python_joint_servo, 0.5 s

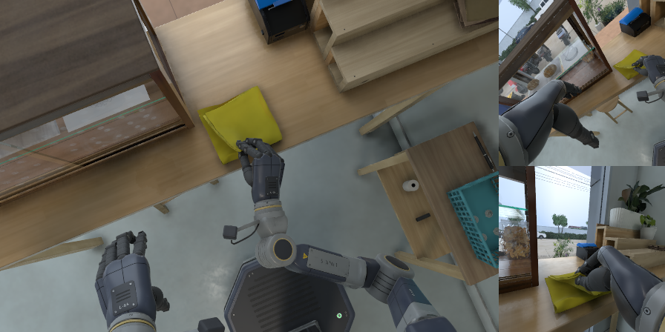R joints 9 22 -55 97 -54 -68 100, 584 -47 1061, 79 16 -59, 56 -60 58, 0, tips 14 40 126, 22 52 126, 4 52 126, -12 47 122, -27 49 109. L joints 45 100 -42 109 81 -115 58, 422 176 1288, 0 0 -100, -100 0 0, 96, tips 15 12 123, 21 -106 124, 4 -106 125, -13 -107 122, -28 -104 102. Torso joints 654. Camera 451 -3 1969, 10 -5 -99, -39 -92 0
right.servo_j([0.159, 0.392, -0.958, 1.696, -0.944, -1.188, 1.751])
right.gripper.move(0.000)
right.move_thumb(0.014, 0.040, 0.126)
right.move_index(0.022, 0.052, 0.126)
right.move_middle(0.004, 0.052, 0.126)
right.move_ring(-0.012, 0.047, 0.122)
right.move_little(-0.027, 0.049, 0.109)
left.servo_j([0.778, 1.751, -0.732, 1.899, 1.406, -2.015, 1.004])
left.gripper.move(0.096)
left.move_thumb(0.015, 0.012, 0.123)
left.move_index(0.021, -0.106, 0.124)
left.move_middle(0.004, -0.106, 0.125)
left.move_ring(-0.013, -0.107, 0.122)
left.move_little(-0.028, -0.104, 0.102)
torso.move(0.654)

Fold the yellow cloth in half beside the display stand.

right.servo_j([0.243, 0.328, -0.900, 1.778, -0.807, -1.081, 1.941])
right.move_thumb(0.022, 0.087, 0.097)
right.move_index(0.018, 0.024, 0.112)
right.move_middle(0.005, 0.038, 0.118)
right.move_ring(-0.012, 0.048, 0.122)
left.servo_j([0.778, 1.750, -0.733, 1.901, 1.406, -2.015, 1.004])
